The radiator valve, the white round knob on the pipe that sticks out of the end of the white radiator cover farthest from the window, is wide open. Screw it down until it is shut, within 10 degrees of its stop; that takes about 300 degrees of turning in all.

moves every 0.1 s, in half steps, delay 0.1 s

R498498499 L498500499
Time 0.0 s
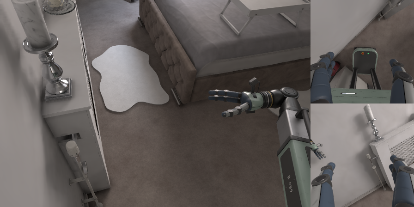C549 R562648380401507491494539592126t500425646i512574647m488574647e616642362 L466640258499600500547500588126t500575645i512426647m488426647e483590243

R498502499 L498504499
R498514499e500516500 L498514499e500516500
R500530500e500532500 L498530499e500530500
R500546500e500546500 L500546500e500546500
R500550500e500550500 L500552500e501550498
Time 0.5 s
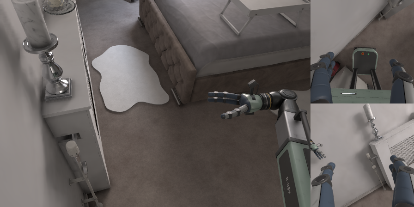C549 R562652380401507491494539592126t500425646i512574647m488574647e616644362 L466643258499600500547500588126t500575645i512426647m488426647e483592243

R498548499e500548500 L500550500e500550500
R498542499e500544500 L498542499e500544500
R498546499e500548500 L498544499e500546500
R498550499e500552500 L498550499e500552500
R498554499e500556500 L498556499e500556500
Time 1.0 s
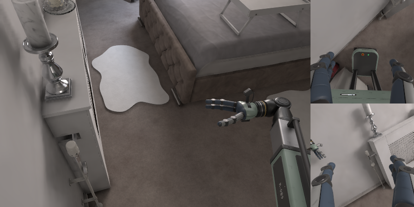C549 R562663380401507491494539592126t500425646i512574647m488574647e616654362 L466654258499600500547500588126t500575645i512426647m488426647e483602243

R498550499e500552500 L498552499e500554500
R498552499e500552500 L498552499e500554500
R500554500e500554500 L499554497e501556498
R500550500e500552500 L501550498e500554500
R501538498e501542498 L500540500e500544500
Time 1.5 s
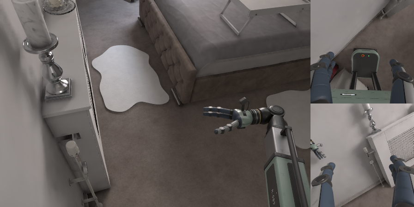C549 R562674380401507491494539592126t500425646i512574647m488574647e616666362 L466666258499600500547500588126t500575645i512426647m488426647e483614243

R499522497 L500524500
L498510499
hold
hold
R474502501499502497500t500502501i500498501m500498501
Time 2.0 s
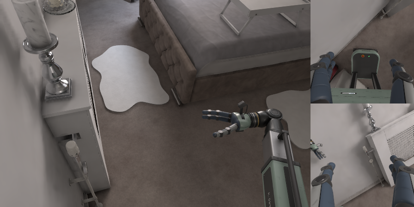C549 R562678380401507491494539592126t500425646i512574647m488574647e616671362 L466670258499600500547500588126t500575645i512426647m488426647e483620243

R448506502t500511504i500492503m500492503
R416512501500504496500t500505500i500496500m500496500
R395518501499508495500t500502499i500497499m500497499
R375522498500510493500t500499497i500500498m500500498
R364526494499512490500t500501499i500498499m500498499
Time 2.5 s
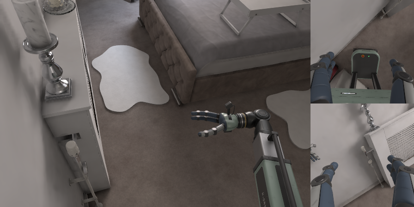C549 R548681381401509493498540592120t500431646i512568647m488568647e606672361 L466670258499600500547500588126t500575645i512426647m488426647e483620243

R359528491499512490500t500503499i500496499m500496499
R358530485500512488500t500504500i500496500m500496500
R358532481502514489500t500504500i500496500m500496500
R359534475502516489500t500509500i500495500m500495500
R360536470503518488500t500508500
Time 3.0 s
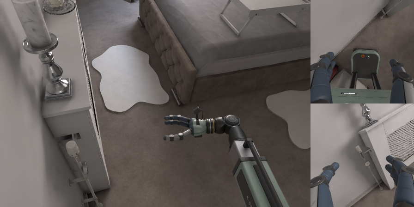C549 R518687379401517502509540591110t500436646i512563647m488563647e583673354 L466670258499600500547500588126t500575645i512426647m488426647e483620243

R362538467503518488500t500509500i500490500m500490500
R362538462505520487500i500495500m500495500
R364540459505522487500t500506500i500495500m500495500
R365540457508524486500i500495500m500495500
R365540457510526487500t500506500
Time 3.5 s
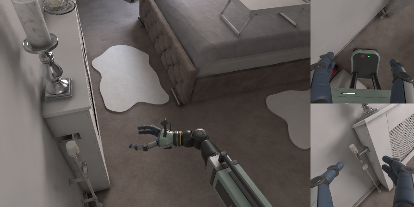C549 R489696372405525516525536590091t500447646i512555647m488555647e559676341 L466670258499600500547500588126t500575645i512426647m488426647e483620243

R365540453514530488500i500495500m500495500
R367538449518534490500t500505500i500495500m500495500
R376532447521538492500t500499500i500495500m500495500
R387526452522538494500t500500499i500495500m500495500
R403520459523536497500t500501500
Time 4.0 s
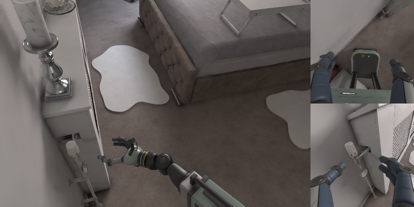C549 R461704363413529541548523585079t500451646i512547647m488547647e533680323 L466670258499600500547500588126t500575645i512426647m488426647e483620243

R415514466523534497500t500503500
R421512469526538499500t500505500i500495500m500495500
R418512470530542501500t500501500i500499500m500499500
R413510470534546506500t500506500i500495500m500495500
R413506470535548507500t500499500i500502500m500502500
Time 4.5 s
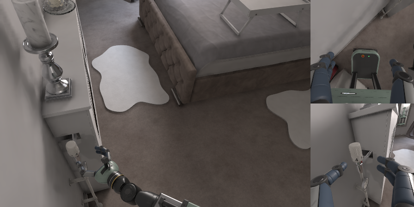C549 R443708356429520567570508571071t500455645i512543647m488543647e510687306 L466670258499600500547500588126t500575645i512426647m488426647e483620243

R426504472533544510500
R442502477527538509500
R465502484519524507500
hold
R495498497503504502500
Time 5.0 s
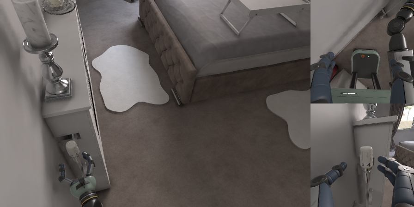C549 R430709352449501586586500551073t500454645i512545647m488545647e484699293 L466670258499600500547500588126t500575645i512426647m488426647e483620243

hold
hold
hold
hold
hold
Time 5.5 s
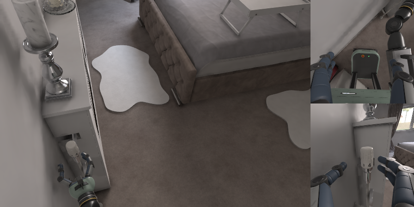C549 R430709352450500587587500550073t500454645i512545647m488545647e483700292 L466670258499600500547500588126t500575645i512426647m488426647e483620243

R502496501
hold
hold
hold
R495498516500504500500
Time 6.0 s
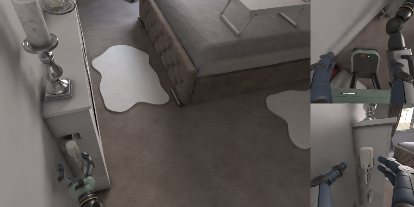C549 R430708352450500587587500550073t500454645i512545647m488545647e483700292 L466670258499600500547500588126t500575645i512426647m488426647e483620243

R489500531500508500500
R484500546500512500500
R482500554500516500500
R479500559500518500500
R478500561500518500500
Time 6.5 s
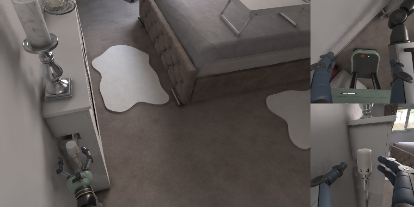C549 R427708360457500590590500543073t500454645i512545647m488545647e478700297 L466670258499600500547500588126t500575645i512426647m488426647e483620243

R475500562500518500500
R475498562500516500500
R477498554500516500500
R481498547500514500500
R488498537500510500500
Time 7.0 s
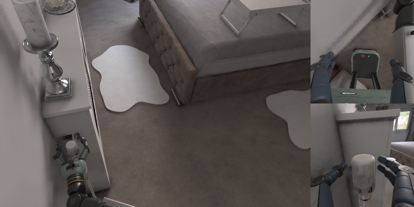C549 R423709372468500595595500532073t500454645i512545647m488545647e465701306 L466670258499600500547500588126t500575645i512426647m488426647e483620243

R492498530500508500500
hold
R498498508
R499498502
hold
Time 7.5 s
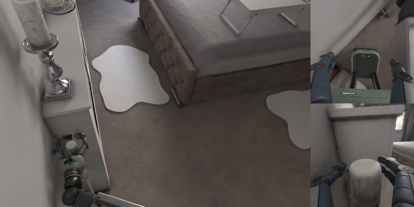C549 R421709377472500596596500528073t500454645i512545647m488545647e460701310 L466670258499600500547500588126t500575645i512426647m488426647e483620243

hold
hold
hold
hold
R499498497
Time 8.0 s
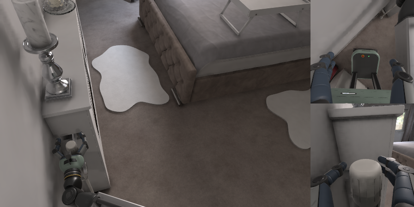C549 R421708377472500596596500528073t500454645i512545647m488545647e460701310 L466670258499600500547500588126t500575645i512426647m488426647e483620243

hold
hold
hold
Rt500501500i500499500m500499500
Rt500513504i500495503m500495503
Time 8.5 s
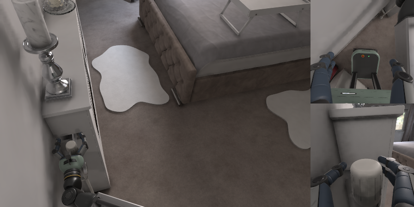C549 R421708377472500596596500528073t500454645i512545647m488545647e460701310 L466670258499600500547500588126t500575645i512426647m488426647e483620243

Rt500536505i500485507m500485507
Rt500558499i500473509m500473509
Rt500570484i500472506m500472506
Rt500553481i500478502m500478502
Ri500488500m500488500
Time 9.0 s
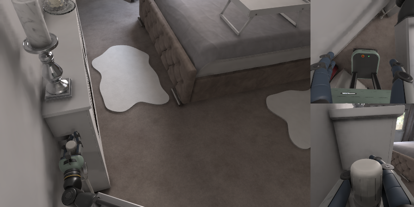C549 R420708377472500596596500528000t500507649i512524656m488525656e460701310 L466670258499600500547500588126t500575645i512426647m488426647e483620243

Rt500537477i500486499m500483499
Rt500541473i500482499m500479498
R506500501500500500500t500544470i500478498m500476498
R504500500500494500500t500546467i500475498m500473498
R503500499500484500500t500548466i500471497m500470497
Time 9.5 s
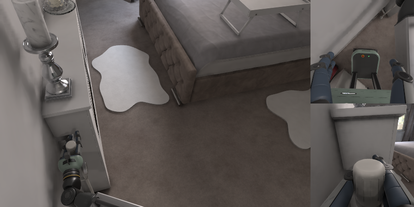C549 R420708377472500596596500528014t500503651i512534657m488533657e460701310 L466670258500600500547500588126t500575645i512426647m488426647e483620243

R499498497500470500500t500551465i500467496m500466496
R494498494502456501500i500464496m500461496
R491498492502442501500t500555464i500462494m500459495
R489498491500432500500t500555465i500460493m500456493
R488498488500432500500t500557463i500458493m500453492
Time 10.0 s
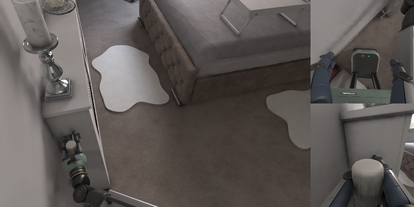C549 R418708375450499587587500550022t500495654i512531658m488538658e469701312 L466670258499600500547500588126t500575645i512426647m488426647e483620243

R490498489498436499500t500559462i500459491m500450491
R493498489498442499500t500560462i500458490m500451489
R493498489498446499500t500560461i500455490m500455489
R493498489498450499500i500458489
R493498489500452500500m500456488
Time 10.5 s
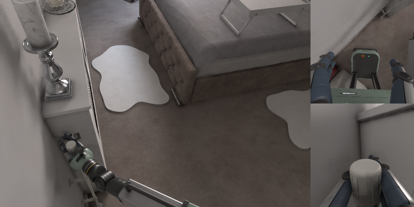C549 R416708373421499561561500579015t500493654i512525658m488525658e484701322 L466670258499600500547500588126t500575645i512426647m488426647e483620243

R494498487500452500500t500562459i500460490m500458488
R493498484500446500500i500461488
R494498483498442499500m500461488
R493498480499434497500t500564459i500461488
R496500479499428497500i500464489m500464489
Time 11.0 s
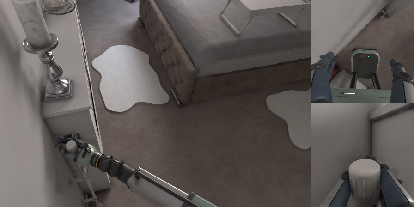C549 R415708369406499533533500594009t500490655i512515656m488517656e491701333 L466670258499600500547500588126t500575645i512426647m488426647e483620243

R499500478499428497500i500467490
R501500479499432497500t500562458m500466490
R501500482499442497500i500464490
R502500485500452500500t500560459
R502500489500466500500m500465490
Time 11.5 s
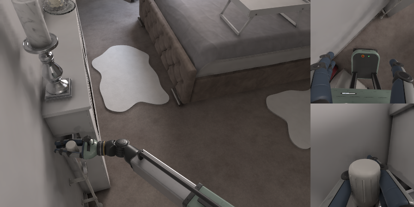C549 R415708365400500492492500600010t500493654i512522658m488519657e493701352 L466670258499600500547500588126t500575645i512426647m488426647e483620243

Ri500462490m500465491
Rt500560459i500459490m500466491
Rt500558461i500460490 L500498500
Ri500460488m500458490
Ri500460488m500449487
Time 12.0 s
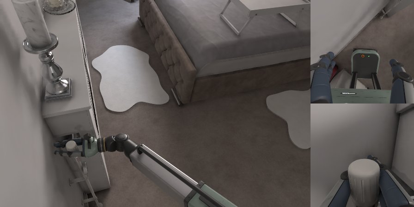C549 R415708364402501483483500598016t500493654i512521658m488530658e492701358 L466670258499600500547500588126t500575645i512426647m488426647e483620243

Rt500535486i500493499m500489499
Rt500518495i500510501m500503500
Rt500485502i500526499m500520498
Rt500451498i500540493m500537491
Rt500442492i500537489m500534489
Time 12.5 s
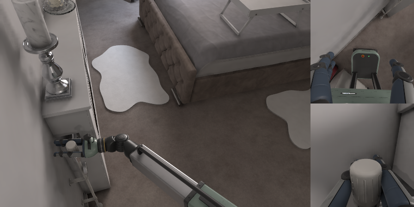C549 R415708364402500482482500598040t500483656i512539658m488542657e492701357 L466670258499600500547500588126t500575645i512426647m488426647e483620243

Rm500527490
Rt500471490i500519492m500515493
Rt500486494i500510495
Rt500492497
R502498504500508500500t500508499i500492499m500490499
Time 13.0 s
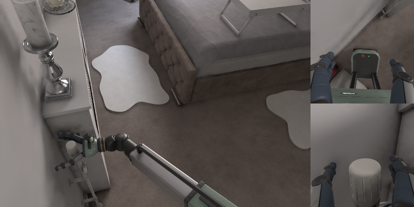C549 R415709364402500480480500598126t500426646i512572647m488573647e491701358 L466670258499600500547500588126t500575645i512426647m488426647e483620243

R506498510500522500500t500512500i500489500m500488500
R511496516500540500500i500489499m500490499
R516496521500558500500t500509499i500490499m500490499
R517496522500566500500t500507499i500489499m500490499
R516498516500566500500t500506500i500488500m500489500
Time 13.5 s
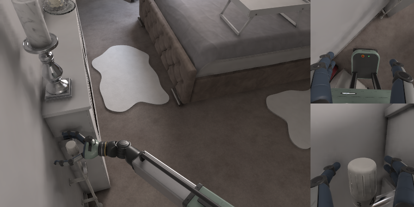C549 R416708367400500505505500600101t500440646i512558647m488558647e494701350 L466670258499600500547500588126t500575645i512426647m488426647e483620243

R513498513500562500500t500506500i500488500m500488500
R511500509500558500500t500507500i500494500m500494500
R509502508500552500500t500508500i500495500m500495500
R507504504498544499500t500508500m500497500
R505502503498540499500t500501500i500495500m500495500
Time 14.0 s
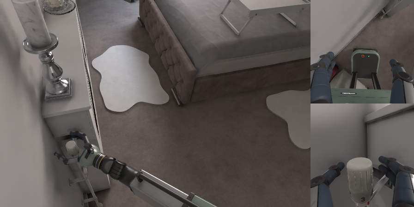C549 R419708371411499546546500589079t500450646i512546646m488547646e493701331 L466670258499600500547500588126t500575645i512426647m488426647e483620243

R504500505498540499500t500512500i500486499m500485499
R504500505500542500500t500502500i500500501m500499500
R502500508501548498500t500502500i500503500
R503502511499554497500
R503502511499558497500
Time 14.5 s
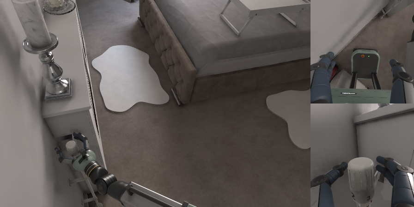C549 R420708372429499570570500571069t500455646i512542647m488542647e486701319 L466670258499600500547500588126t500575645i512426647m488426647e483620243

R502504513498562499500m500502500
R501504514498562499500
R500502516498556499500
R498500515498546499500
R498500511498528499500
